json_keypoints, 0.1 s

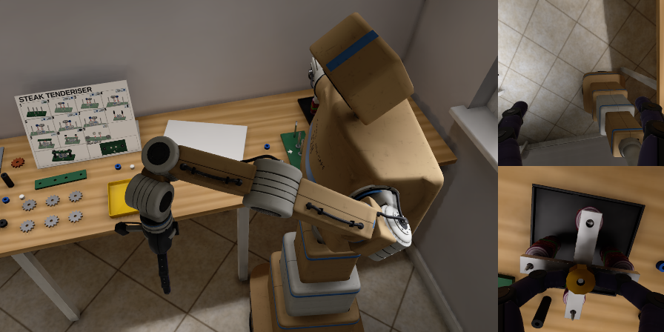R -138 -693 120, 0 -1 -100, -95 -30 0, 27, tips 0 -22 130, 0 21 130. L 482 256 489, 0 0 -100, 0 -100 0, 126, tips 0 75 146, 0 -74 147. Base. Camera 347 701 1336, -6 -63 -77, -100 8 1
{"right": {"points": [-137.6, -691.7, 240.0, -115.2, -685.9, 120.0, -159.8, -700.0, 120.1], "thumb": [0.0, -22.4, 129.7], "index": [0.0, 21.0, 130.4]}, "left": {"points": [482.0, 255.7, 609.1, 481.6, 182.8, 489.0, 481.7, 328.9, 489.2], "thumb": [0.0, 74.5, 146.0], "index": [0.0, -74.1, 146.5]}, "base": [0.0, 0.0, 0.000]}

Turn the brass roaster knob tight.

{"right": {"points": [-138.3, -691.1, 239.4, -122.4, -694.5, 119.4, -153.8, -688.1, 119.4], "thumb": [0.0, -17.6, 127.5], "index": [0.0, 11.8, 126.4]}, "left": {"points": [482.2, 255.6, 609.1, 481.8, 182.6, 489.1, 481.9, 328.7, 489.1]}}
